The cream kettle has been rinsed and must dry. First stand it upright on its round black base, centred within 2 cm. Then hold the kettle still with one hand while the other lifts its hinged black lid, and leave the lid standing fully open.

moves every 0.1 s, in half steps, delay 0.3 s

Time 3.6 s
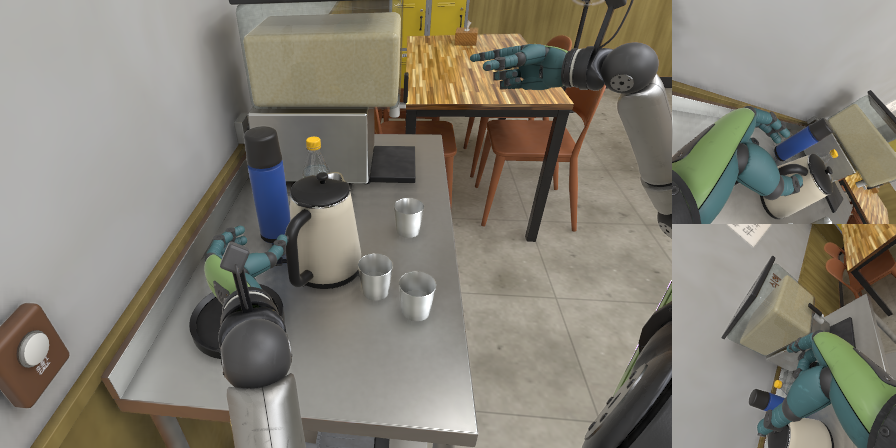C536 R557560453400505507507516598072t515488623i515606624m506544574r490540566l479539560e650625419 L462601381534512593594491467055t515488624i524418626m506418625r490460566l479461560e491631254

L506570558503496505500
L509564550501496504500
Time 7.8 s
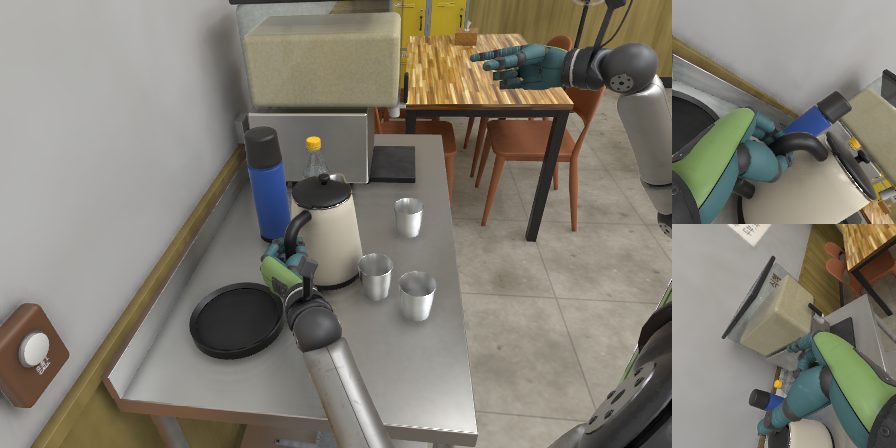C536 R556560453400505506507516598072t515488623i515606624m506544574r490540566l479539560e650625419 L470631417527505596596500473000t516456622i523447624m506454623r490459559l479460554e514650290

L502450501509500496500i500516492m499511493r500499499l500499499
L500462500
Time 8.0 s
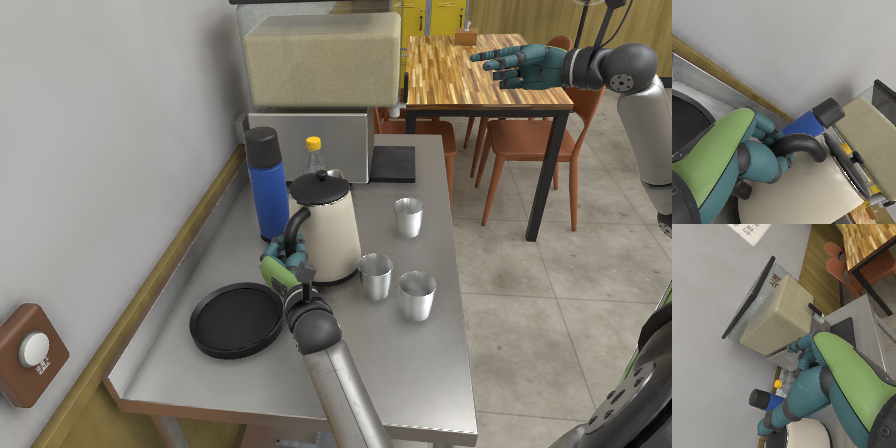C536 R556560453400505506507516598072t515488623i515606624m506544574r490540566l479539560e650625419 L470628417527497596596501473000t516457622i520447624m506455622r490458557l479460553e515650290

L500478500i495513494l500499499
Lt502466482i494508497m499509494r500501500
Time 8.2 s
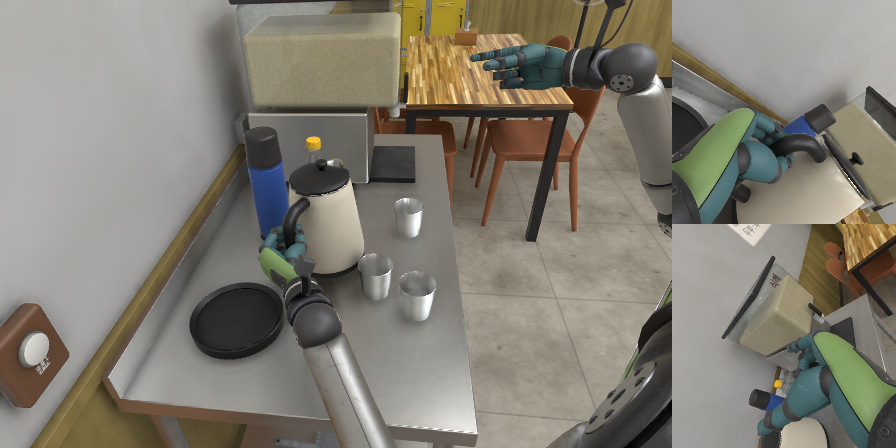C536 R557560453400505507507516598072t515488623i515606624m506544574r490540566l479539560e650625419 L470622417527494596596501473000t516457622i523447624m505456622r490457556l478459552e515650291

Lt502467482i496510496
Li498515493
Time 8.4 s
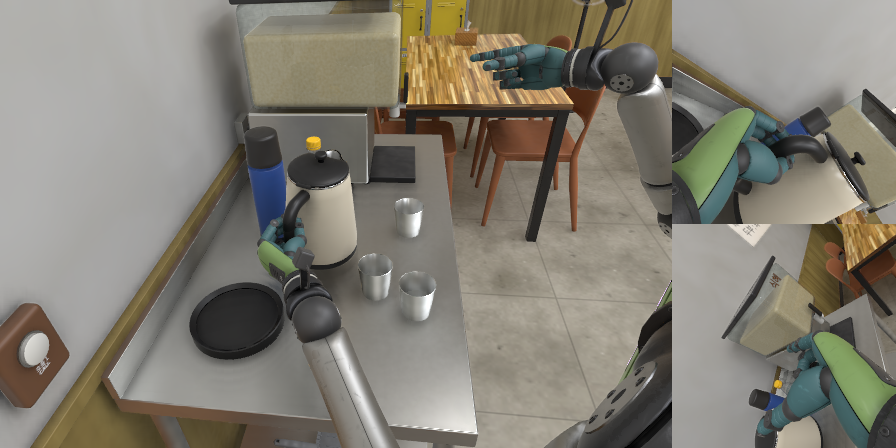C536 R556560453400505507507516598072t515488623i515606624m506544574r490540566l479539560e650625419 L470619418527494596596501473000t516459622i526450622m506456622r490456556l478458551e515650292

L501496498507500498500
L500496500
